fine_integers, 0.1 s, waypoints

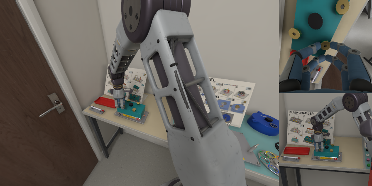R 826 127 100, 0 0 -100, -96 29 0, 19, tips 18 -17 146, 18 18 146, -18 5 142, -18 -6 143. Base. Head -18 33. Camera 297 162 541, 80 -26 -54, -31 -95 0
82559,12722,10034,-18754,25151,-33,1898,1807,-1736,14603,1842,1762,14559,-1842,524,14234,-1842,-568,14276,0,0,0,-3185,5739

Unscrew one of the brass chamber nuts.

82165,12818,10028,-21776,22582,-24,499,1807,-1536,14503,1842,1562,14459,-1842,324,14134,-1842,-468,14176,-15,-34,1,-3163,5740
